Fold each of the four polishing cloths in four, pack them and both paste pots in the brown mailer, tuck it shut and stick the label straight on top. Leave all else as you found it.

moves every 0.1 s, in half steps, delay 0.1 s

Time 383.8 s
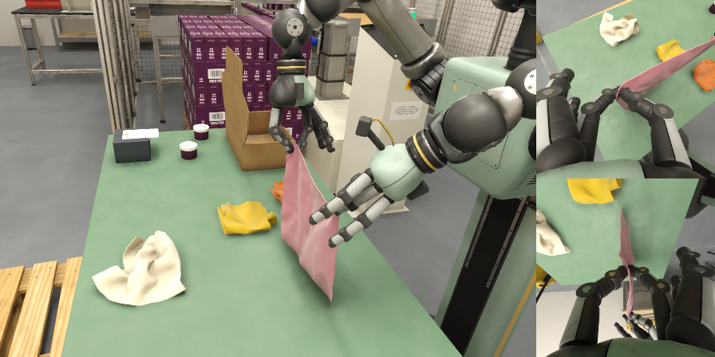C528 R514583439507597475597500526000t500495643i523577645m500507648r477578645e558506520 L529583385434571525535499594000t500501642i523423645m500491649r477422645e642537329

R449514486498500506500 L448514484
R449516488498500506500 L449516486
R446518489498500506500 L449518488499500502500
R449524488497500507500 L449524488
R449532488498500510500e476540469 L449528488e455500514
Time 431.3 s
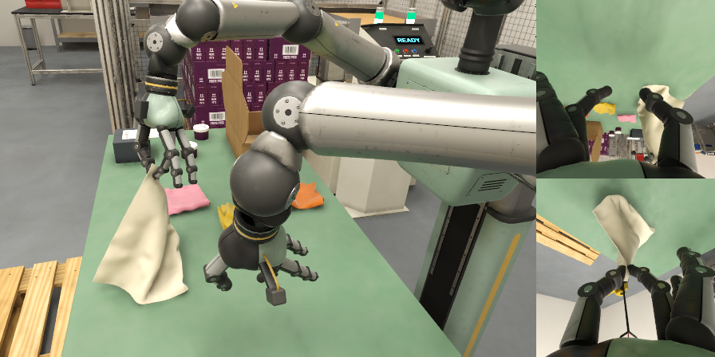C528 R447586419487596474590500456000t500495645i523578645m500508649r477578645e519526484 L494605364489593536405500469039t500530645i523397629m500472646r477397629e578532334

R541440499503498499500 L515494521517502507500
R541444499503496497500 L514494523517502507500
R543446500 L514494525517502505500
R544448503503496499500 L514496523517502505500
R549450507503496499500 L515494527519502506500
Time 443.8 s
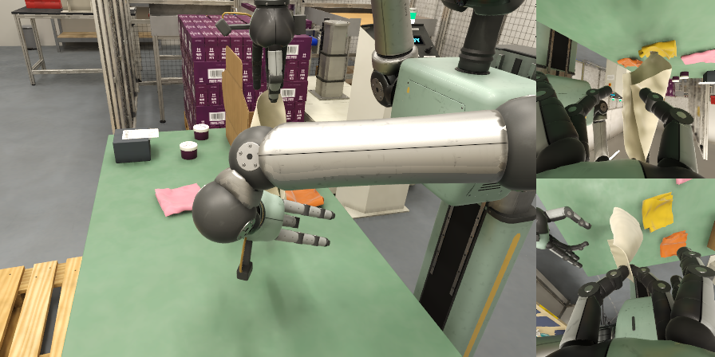C528 R503550428506600500485501599000t500497644i523578645m500509649r477578645e562487492 L504597394527556578405500533039t500530645i523397629m500472646r477397629e568536340

R504498506501468503500 L499496508500508500500
R502498505501466503500 L497496507500508500500
R506498502500468500500 L500496504500510500500
R507498503500474500500 L503496503500508500500
R504500506500482500500 L502496505500506500500
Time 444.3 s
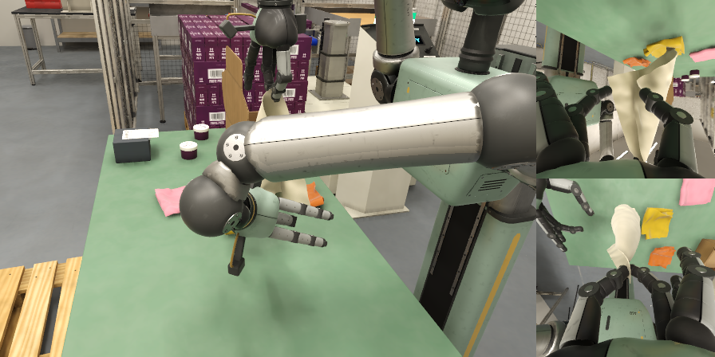C528 R504550428505600502456500590000t500497644i523578645m500509649r477578645e564487492 L503596394534556576409500541039t500530645i523397629m500472646r477397629e564533346

R501500507500490500500
hold
hold
hold
hold
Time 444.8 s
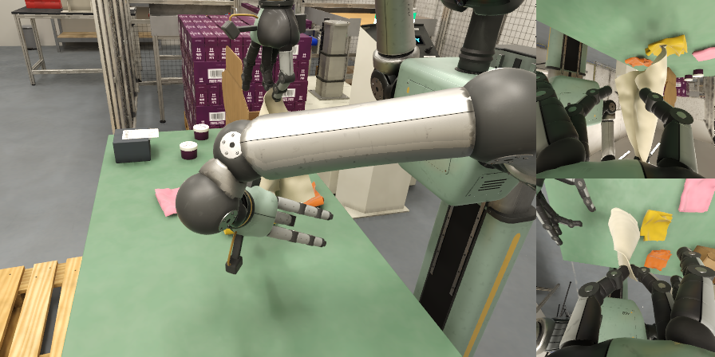C528 R505550429505600502450500586000t500497644i523578645m500509649r477578645e565486492 L503596395535556575409500542039t500530645i523397629m500472646r477397629e563532348

hold
R499500504
R499500502
hold
hold
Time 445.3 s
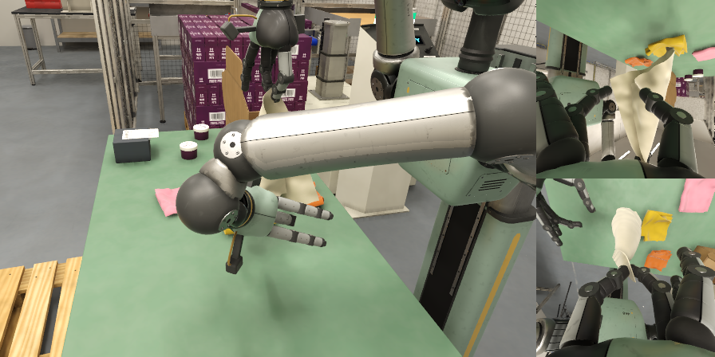C528 R504550428505600502450500587000t500497644i523578645m500509649r477578645e564487491 L503596395535556575409500542039t500530645i523397629m500472646r477397629e563532347

hold
hold
hold
hold
hold
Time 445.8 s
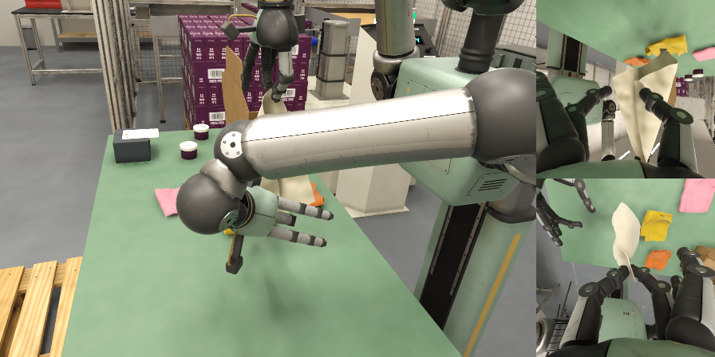C528 R504550428505600502450500587000t500497644i523578645m500509649r477578645e564486491 L503596395535556575409500542039t500530645i523397629m500472646r477397629e563532347

hold
hold
hold
hold
hold
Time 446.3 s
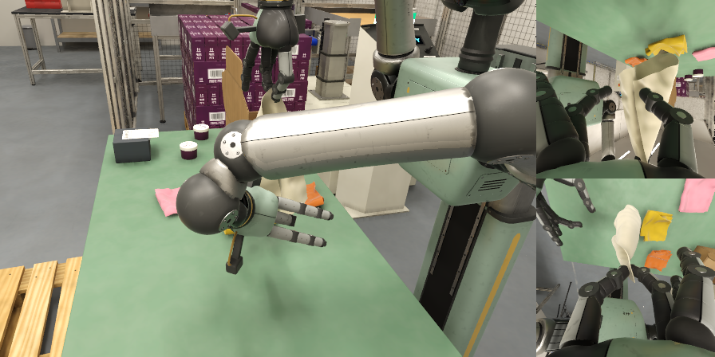C528 R504550428505600502450500587000t500497644i523578645m500509649r477578645e564486491 L503596395535556575409500542039t500530645i523397629m500472646r477397629e563532347

hold
hold
hold
hold
hold
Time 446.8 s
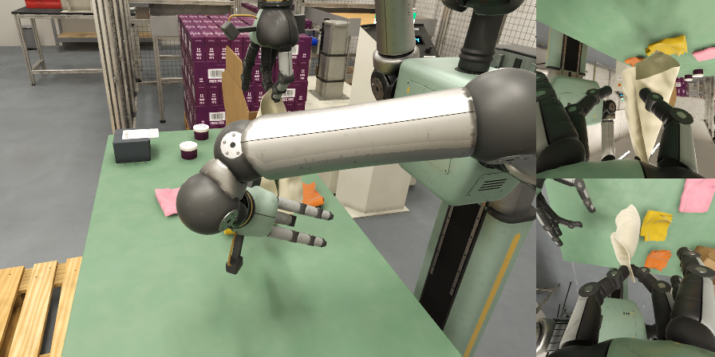C528 R504550428505600502450500587000t500497644i523578645m500509649r477578645e564486491 L503596395535556575409500542039t500530645i523397629m500472646r477397629e563532347

hold
hold
hold
hold
hold
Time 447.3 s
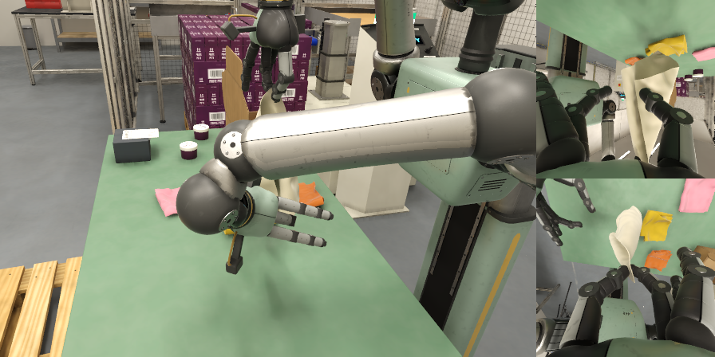C528 R504550428505600502450500587000t500497644i523578645m500509649r477578645e564486491 L503596395535556575409500542039t500530645i523397629m500472646r477397629e563532347

hold
hold
hold
hold
hold
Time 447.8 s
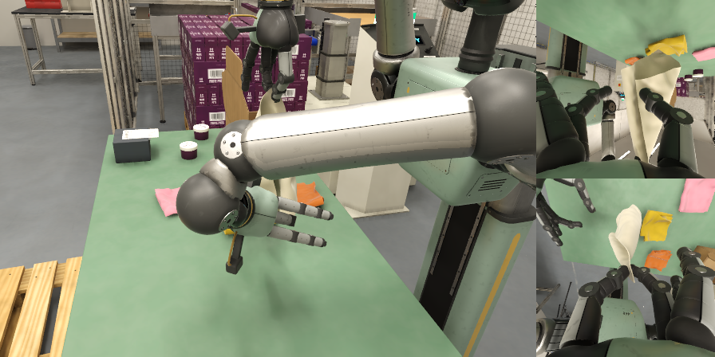C528 R504550428505600502450500587000t500497644i523578645m500509649r477578645e564486491 L503596395535556575409500542039t500530645i523397629m500472646r477397629e563532347

hold
hold
hold
hold
hold
hold
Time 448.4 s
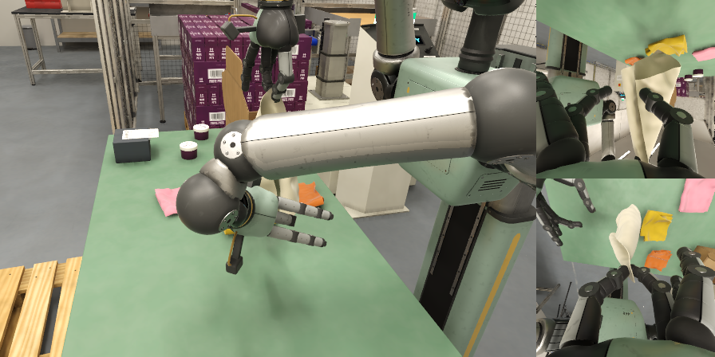C528 R504550428505600502450500587000t500497644i523578645m500509649r477578645e564486491 L503596395535556575409500542039t500530645i523397629m500472646r477397629e563532347

hold
hold
hold
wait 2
R500498504500504500500 L504498501500496500500
R500498504500510500500 L507498499500490500500
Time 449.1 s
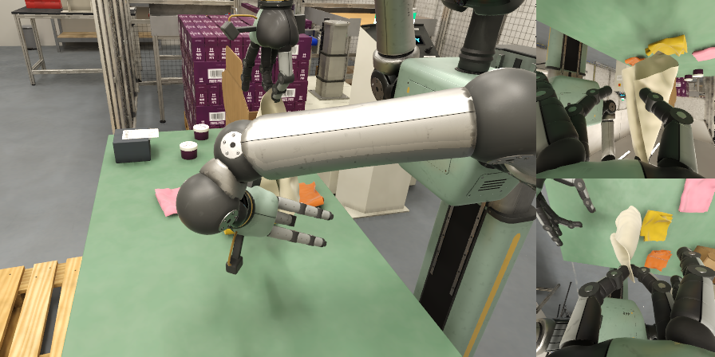C528 R504550428505600502450500587000t500497644i523578645m500509649r477578645e564486491 L503596395535556575409500542039t500530645i523397629m500472646r477397629e563532347

R499498502500514500500 L509500495500484500500
R500498500500518500500 L509500493498480499500
R499500504502520501500 L512500492498480499500
R494500504502520501500 L510498496500480500500
R495500502499520502500 L510498496500478500500
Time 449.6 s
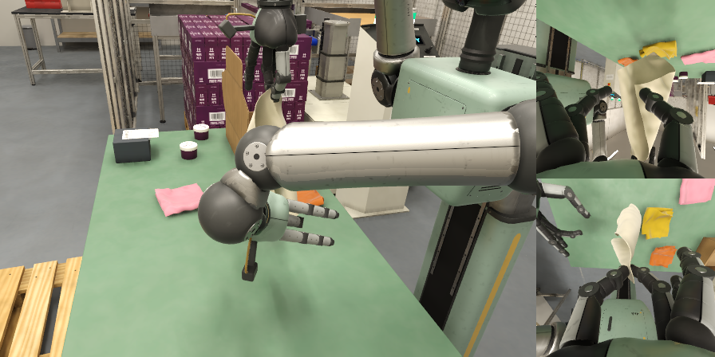C528 R504550428505600502464500593000t500497644i523578645m500508649r477578645e563487491 L505596392522556580404500527039t500530645i523397629m500472646r477397629e573538335

R496502505500520500500 L509500495500478500500
R496498505500520500500t500525484 L510498497500478500500
R499498502500520500500 L512496496500480500500
R499498502500520500500 L512496496500480500500
R499498502499520502500 L511498500499478502500
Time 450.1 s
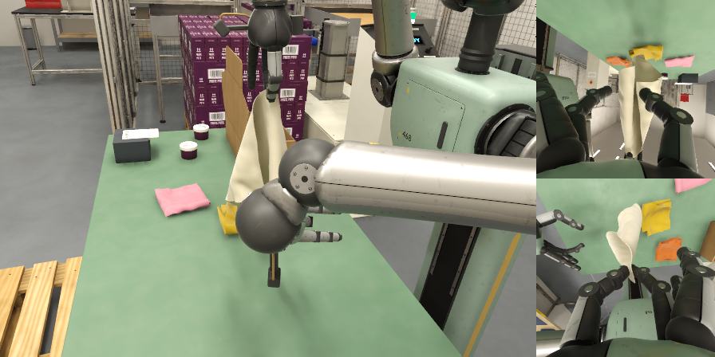C528 R502550428506600501481500598000t500497644i523578645m500509649r477578645e562487491 L507596391507556583400500509039t500530645i523397629m500472646r477397629e584546326

R499498502500520500500 L510498502499478502500
R499498502500520500500 L511498500500478500500
R497498503500520500500e487508488 L510498502500478500500
R497498503500520500500 L509498504500480500500
R499500502500518500500 L509498504500480500500
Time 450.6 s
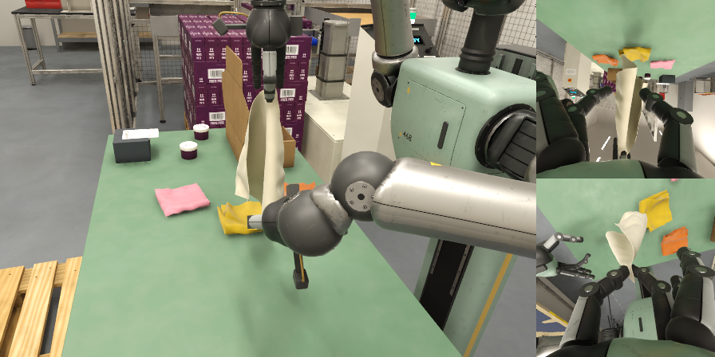C528 R501550428505600499502500600000t500497644i523578645m500509649r477578645e560488491 L509596390488556582401500486039t500530645i523397629m500472646r477397629e599554318

R499500502500518500500 L511500504500478500500
R499498504500520500500 L510498506500478500500
R499498504500520500500 L510498506500480500500
R499498504502520501500 L510498508499480502500
R499498502502520501500 L510500508500478500500
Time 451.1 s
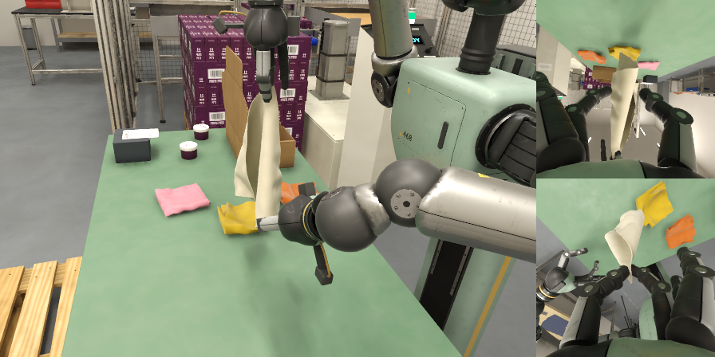C528 R500550428506600498520500598000t500497644i523578645m500509649r477578645e559489490 L511596391472556578406500467039t500530645i523397629m500472646r477397629e610558316

R499498502500520500500 L510500508500478500500
R497500503500520500500 L510500508500478500500
R497500503500520500500 L511500511500480500500
R499498502500520500500 L511500511500480500500
R499498502500520500500 L511500511499478502500
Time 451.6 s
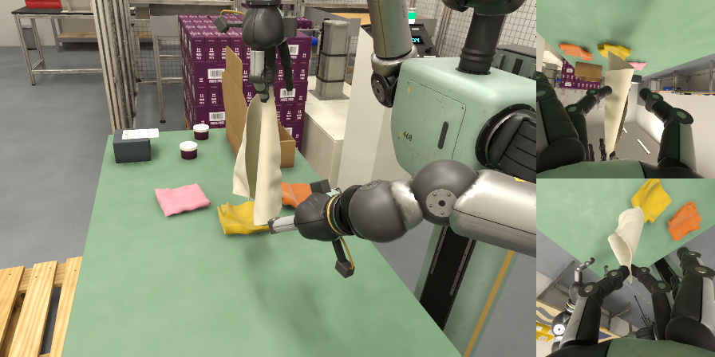C528 R499550427505600498538500592000t500497644i523578645m500509649r477578645e558490489 L513597393457556571414500448039t500530645i523397629m500472646r477397629e618560315

R499498502500520500500 L510500513497478501500
R499498504500520500500 L510500513498480499500
R497500503500518500500 L509500514500480500500
R499500504500514500500 L508500512500484500500
R501498503500512500500 L507500509500488500500
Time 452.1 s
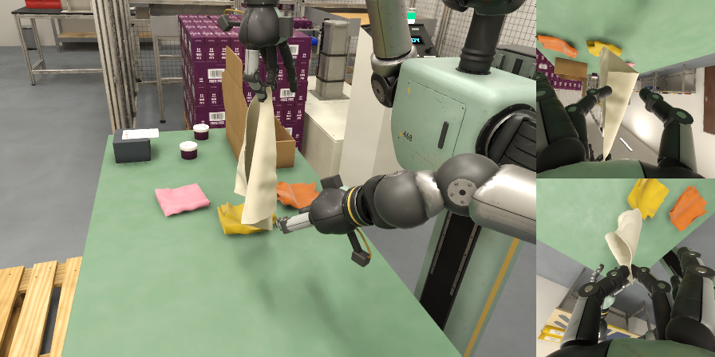C528 R498550427505600497553500585000t500497644i523578645m500509649r477578645e557490489 L515597395445556562425500434039t500530645i523397629m500472646r477397629e622561315

R501498503
L502498505500498500500
L501498503
hold
hold
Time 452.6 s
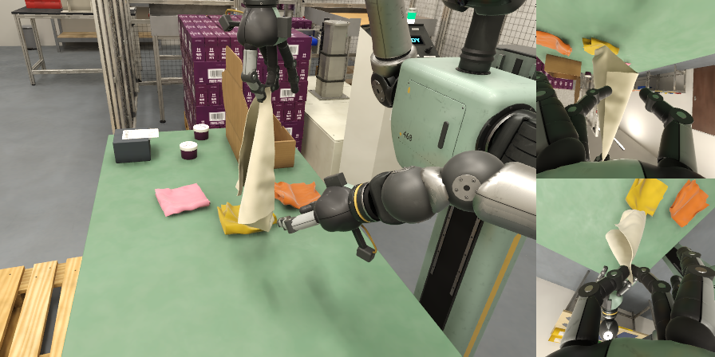C528 R498550427505600497558500582000t500497644i523578645m500509649r477578645e556490489 L515597396442556559429500429039t500530645i523397629m500472646r477397629e623561315

hold
hold
hold
hold
hold
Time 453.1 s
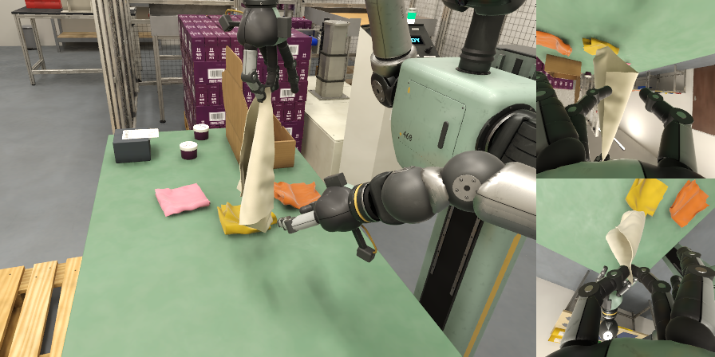C528 R498550427505600497557500582000t500497644i523578645m500509649r477578645e556490489 L515597396442556559429500429039t500530645i523397629m500472646r477397629e623561315

hold
hold
hold
hold
hold
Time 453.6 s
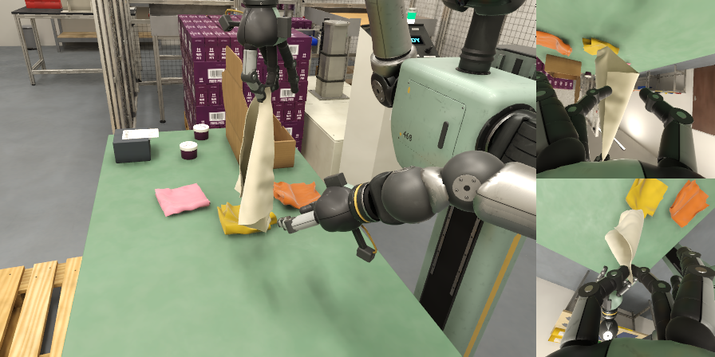C528 R498550427505600497557500582000t500497644i523578645m500509649r477578645e556490489 L515597396442556559429500429039t500530645i523397629m500472646r477397629e623561315

hold
hold
hold
hold
hold
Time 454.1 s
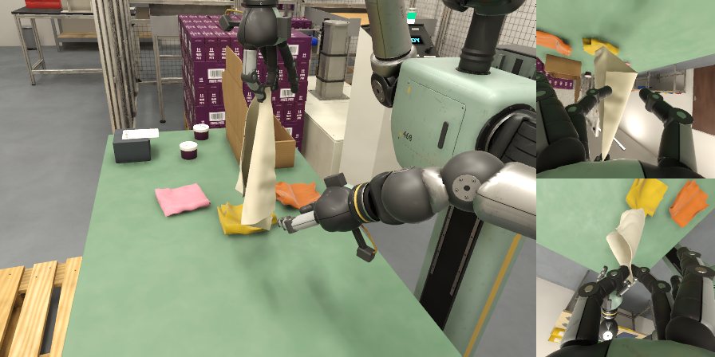C528 R498550427505600497557500582000t500497644i523578645m500509649r477578645e556490489 L515597396442556559429500429039t500530645i523397629m500472646r477397629e623561315

hold
hold
hold
hold
hold
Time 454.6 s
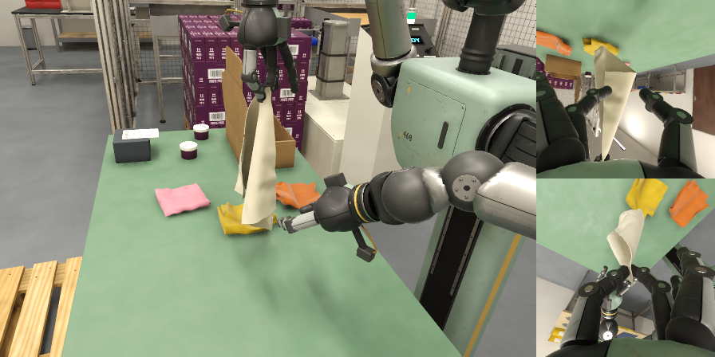C528 R498550427505600497557500582000t500497644i523578645m500509649r477578645e556490489 L515597396442556559429500429039t500530645i523397629m500472646r477397629e623561315

hold
hold
hold
hold
hold
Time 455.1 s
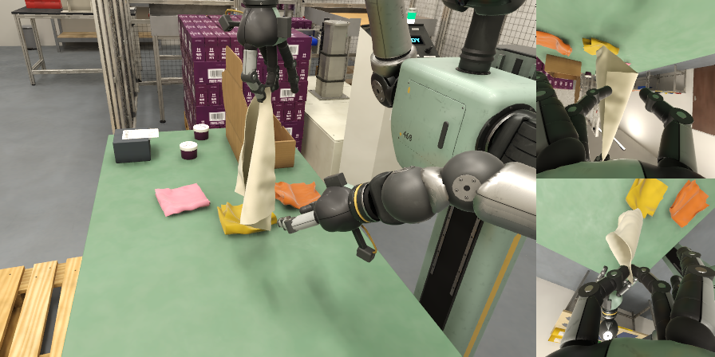C528 R498550427505600497557500582000t500497644i523578645m500509649r477578645e556490489 L515597396442556559429500429039t500530645i523397629m500472646r477397629e623561315

R501498503500506500500
R501498503500512500500
R503498503500518500500
R503498503499522502500
R501500503499526502500
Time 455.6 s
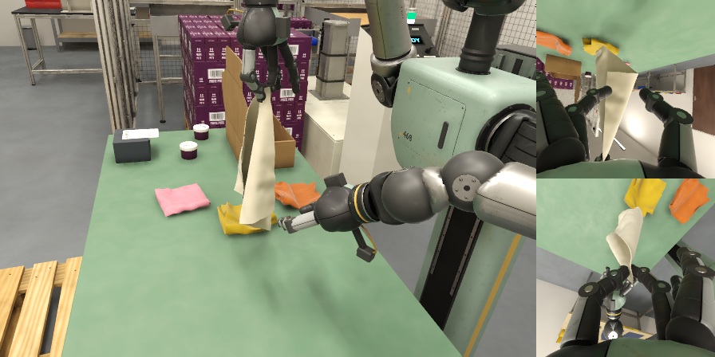C528 R498550427504600497566500576000t500497644i523578645m500509649r477578645e556490489 L515597396442556559429500429039t500530645i523397629m500472646r477397629e623561315

R501500503500526500500
R501498503501526498500
R504498501500526500500
R503498503500526500500
R503498503500524500500
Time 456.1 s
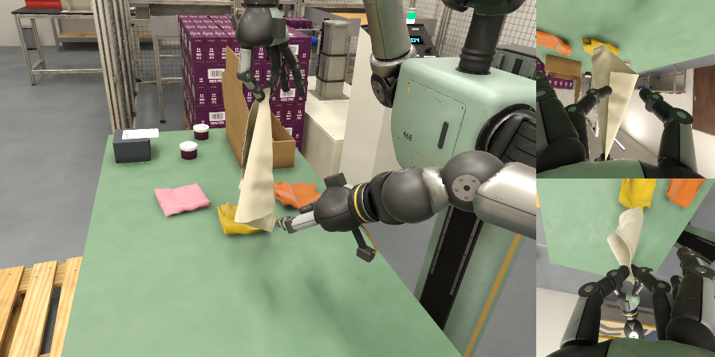C528 R498550426503600496582500558000t500497644i523578645m500509649r477578645e555491488 L515597396442556559429500429039t500530645i523397629m500472646r477397629e623561315

R501498503500524500500
R501498503500524500500
R501500503500526500500
R503500503500526500500
R503498503500526500500
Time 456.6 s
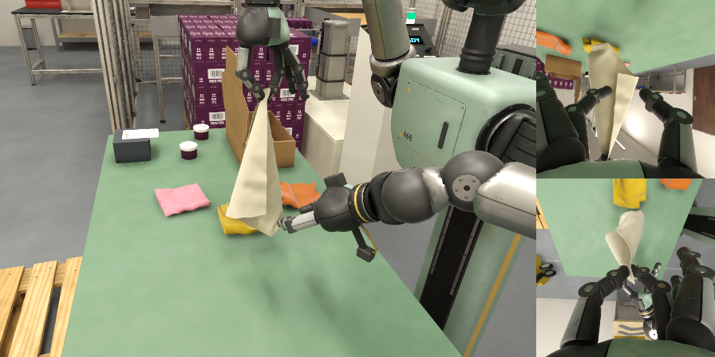C528 R498550426502600495593500537000t500497644i523578645m500509649r477578645e554492488 L515597396442556559429500429039t500530645i523397629m500472646r477397629e623561315

R503498503500524500500
R501500503500524500500
R501498503500526500500
R504498501500526500500
R504498501500524500500
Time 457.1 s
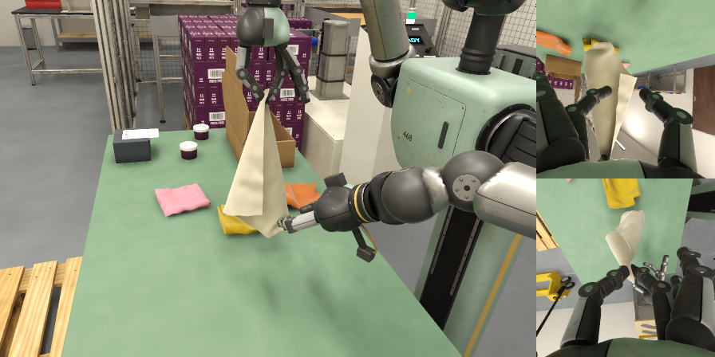C528 R498550426501600495599500516000t500497644i523578645m500509649r477578645e553492487 L515597396442556559429500429039t500530645i523397629m500472646r477397629e623561315

R501500503498524499500
R501500503498526499500
R501498503500526500500e501500498
R503498503500524500500
R505498504500524500500
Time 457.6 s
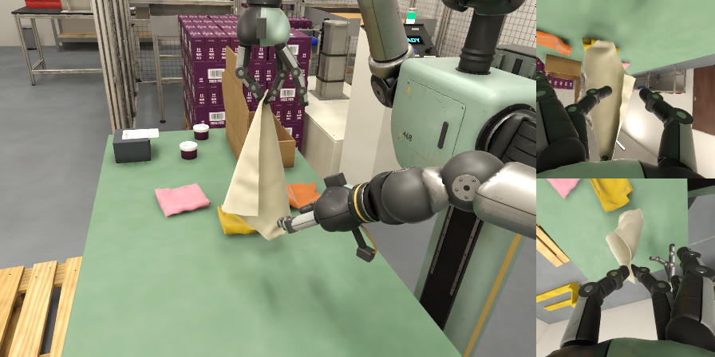C528 R498550426500600494600500492000t500497644i523578645m500509649r477578645e552493487 L515597396442556559429500429039t500530645i523397629m500472646r477397629e623561315

R504500501500524500500
R501500503500526500500e502502494
R501498503500526500500
R501496503499526502500
R501498503499524502500
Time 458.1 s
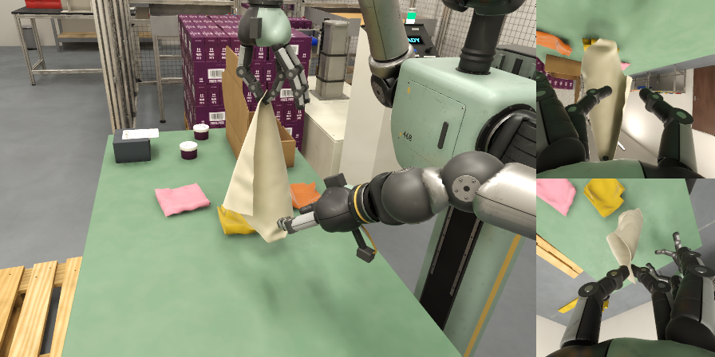C528 R498550426499600495595500469000t500497644i523578645m500509649r477578645e552493487 L515597396442556559429500429039t500530645i523397629m500472646r477397629e623561315

R501500503500520500500
R504500501500514500500e503500497
hold
hold
hold
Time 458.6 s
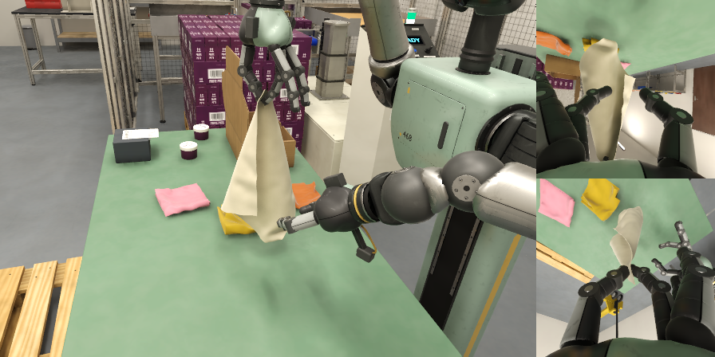C528 R498550425497600495589500454000t500497644i523578645m500509649r477578645e552493487 L515597396442556559429500429039t500530645i523397629m500472646r477397629e623561315

hold
hold
hold
hold
hold
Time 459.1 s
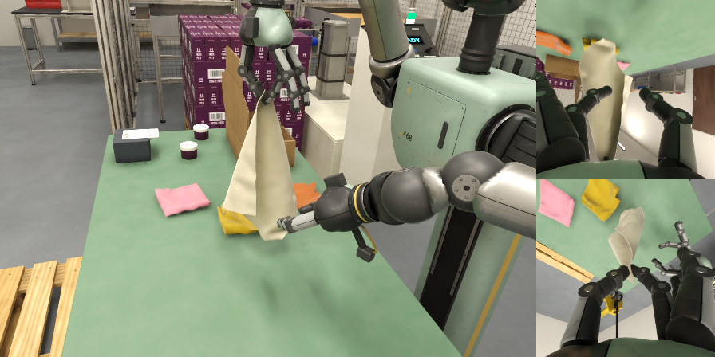C528 R498550425497600495589500455000t500497644i523578645m500509649r477578645e552493487 L515597396442556559429500429039t500530645i523397629m500472646r477397629e623561315

hold
hold
hold
hold
hold
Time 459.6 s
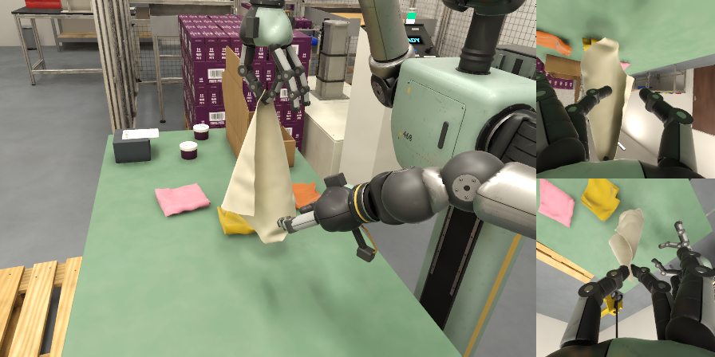C528 R498550425497600495589500455000t500497644i523578645m500509649r477578645e552493487 L515597396442556559429500429039t500530645i523397629m500472646r477397629e623561315

hold
hold
hold
hold
hold
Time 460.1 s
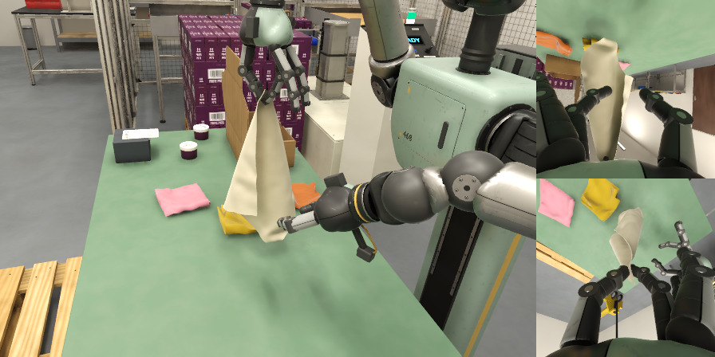C528 R498550425497600495589500455000t500497644i523578645m500509649r477578645e552493487 L515597396442556559429500429039t500530645i523397629m500472646r477397629e623561315

hold
hold
hold
hold
hold
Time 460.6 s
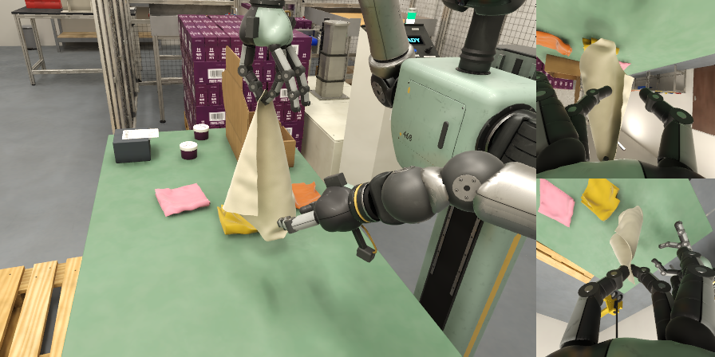C528 R498550425497600495589500455000t500497644i523578645m500509649r477578645e552493487 L515597396442556559429500429039t500530645i523397629m500472646r477397629e623561315

hold
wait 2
Lt500502501i500502501m500498501r500501501
Lt500513504i500508506m500487503r500508506
Lt500526504i500517512m500475503r500518512
Lt500537501i500523514m500462500r500524515
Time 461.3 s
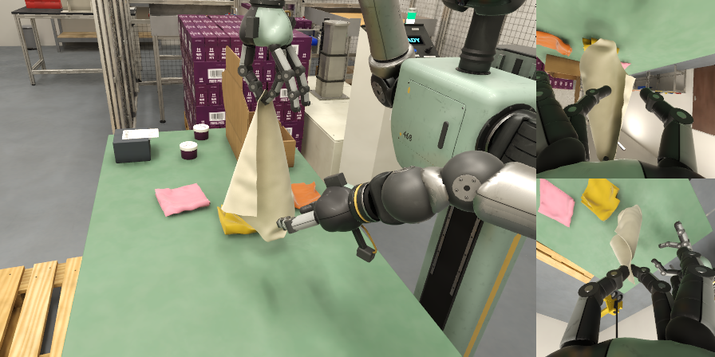C528 R498550425497600495589500455000t500497644i523578645m500509649r477578645e552493487 L515597396442556559429500429045t500532646i523400632m500469648r477399631e623561315

Lt500534498i500521512m500465498r500521512
Lm500477497
Lt500514496m500490497
Lt500508497
Lt500504498r500501500
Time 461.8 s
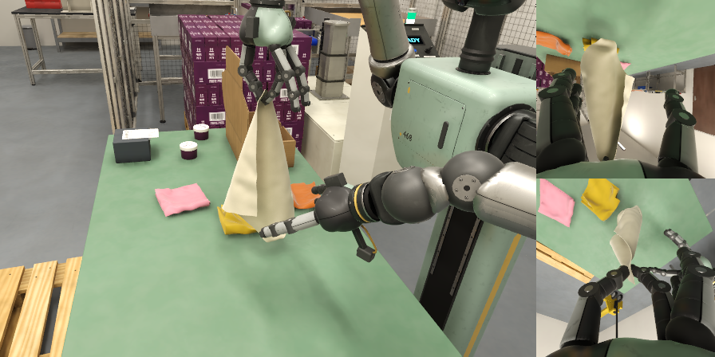C528 R498550425497600495589500455000t500497644i523578645m500509649r477578645e552493487 L515597396442556559429500429126t500572647i523425646m500427647r477425646e623561315

Lt500499499i500504500m500503500r500504500
L500500504t500494500i500508500m500507500r500507500
L499502504501502503500t500491500i500510500m500510500r500510500
L496502505503502503500t500489500i500510500m500510500r500510500
L496502505503502503500t500491499i500510499m500510499r500510499
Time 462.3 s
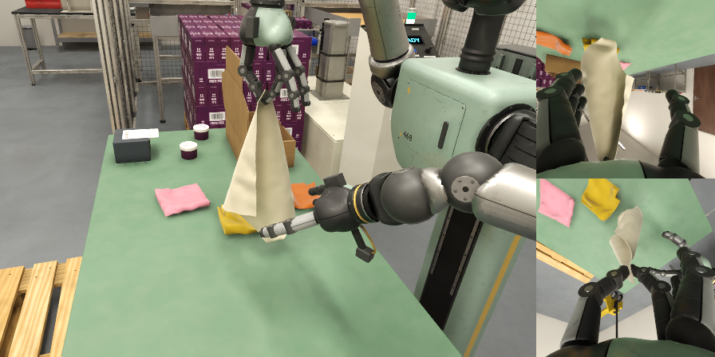C528 R498550426497600495589500455000t500497644i523578645m500509649r477578645e552493487 L515598396442555560429500430115t500568646i523435647m500435647r477435647e623562315

L496502505503502503500t500493499i500510499m500510499r500510499
L498502506503502503500t500494500i500511500m500511500r500511500
L498502506503502503500t500494500i500511500m500511500r500511500
L496502505t500493499i500511500m500511500r500511500
L496502505503502503500t500492499i500511500m500512500r500511500
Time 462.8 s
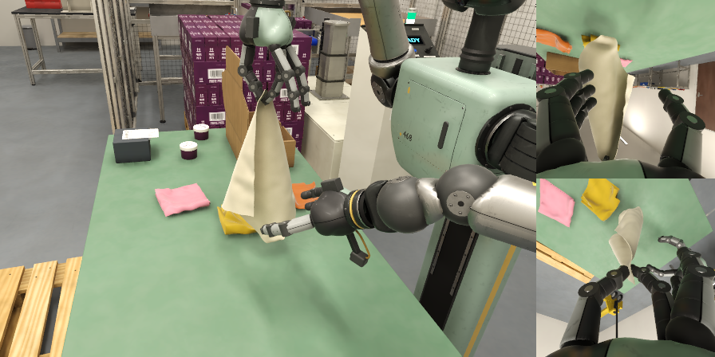C528 R498550425497600495589500455000t500497644i523578645m500509649r477578645e552493487 L513599397441552562427500431088t500558645i523451647m500451646r477451647e622563315

L498504506503502503500t500491499i500511500m500512500r500512500
L499504504504502501500t500491500i500512500m500512500r500512500
L496502505503502503500t500490500i500512500m500512500r500512500
L496502505503502503500t500490500i500512500m500512500r500512500
L496502505503502503500t500490500i500511500m500510500r500510500
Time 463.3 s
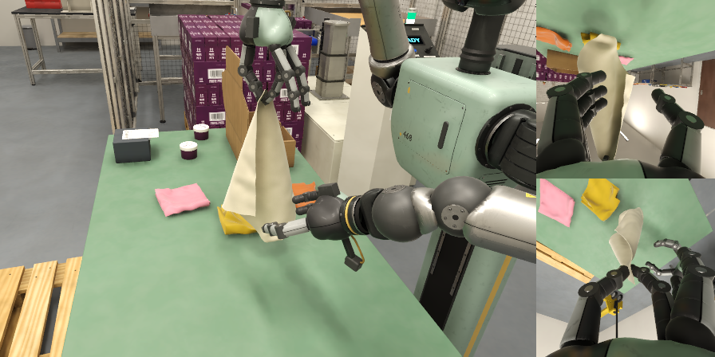C528 R498550425497600495589500455000t500497644i523578645m500509649r477578645e552493487 L512600397441549565426500432062t500547645i523466647m500467646r477466647e622564314

L496502505503502503500t500489500i500505500m500505500r500505500
L498502506503502503500t500489500i500504500m500503500r500504500
L498502506503502503500t500488500
L498502506t500498500i500501500r500501500
L498502506502502501500t500493498i500505499m500505499r500505499
